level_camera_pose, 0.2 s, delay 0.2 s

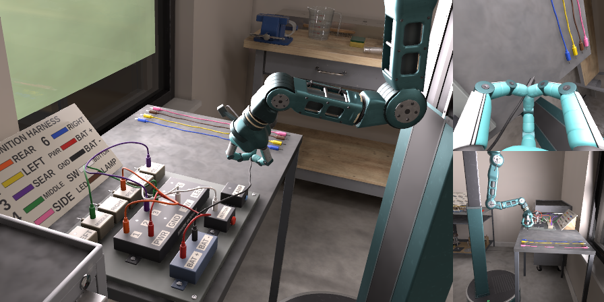R 96 542 1020, 13 85 50, 94 -26 20, 2, tips 0 -10 136, 5 3 136, -9 5 136. Base. Camera 1397, 3 46 89, 100 -6 0
R524636505513585550594474520002t500500500i500500500m500500500 B500500500

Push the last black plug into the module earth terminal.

R520621499511589543594476525000t500508495i489494491m511494491
